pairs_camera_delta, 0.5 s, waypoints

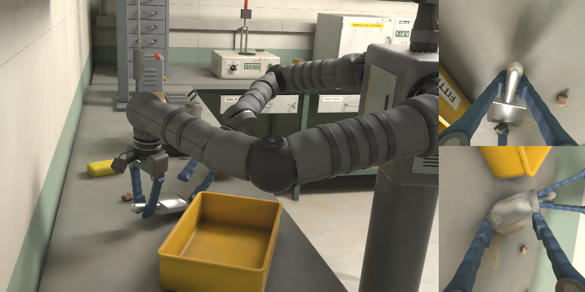R -74 105 1247, -53 74 -42, -34 -64 -69, 72. L -178 152 1123, -10 90 43, -74 -36 57, 12. Camera 557, 4 -95 -32

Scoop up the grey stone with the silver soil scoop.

R: position x=-4 y=-1 z=-1 rotation rx=-0.2 ry=+0.0 rz=+0.0 | L: position x=-2 y=+15 z=+2 rotation rx=+3.8 ry=+0.5 rz=-2.4 grip=-12
